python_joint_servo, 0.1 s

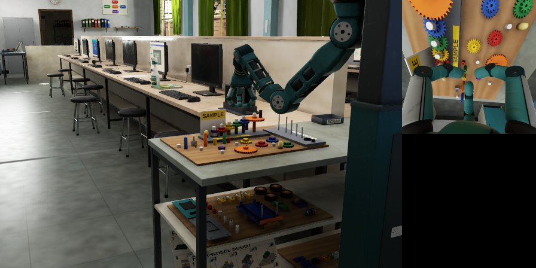R joints -21 38 99 -27 -104 -151, 557 133 934, 0 0 -100, -93 37 0, 24, tips 0 -20 136, 18 10 136, -18 10 136. Torso joints 612. Base. Camera -959 968 1241, 89 -38 -24, -40 -92 0
arm.servo_j([-0.368, 0.658, 1.728, -0.467, -1.809, -2.637])
arm.gripper.move(0.024)
arm.move_thumb(0.000, -0.020, 0.136)
arm.move_index(0.018, 0.010, 0.136)
arm.move_middle(-0.018, 0.010, 0.136)
torso.move(0.612)
base.move(0.000, 0.000, 0.000)

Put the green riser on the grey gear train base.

arm.servo_j([-0.402, 0.614, 1.667, -0.392, -1.680, -2.669])
arm.move_thumb(0.000, -0.020, 0.137)
arm.move_middle(-0.017, 0.010, 0.136)
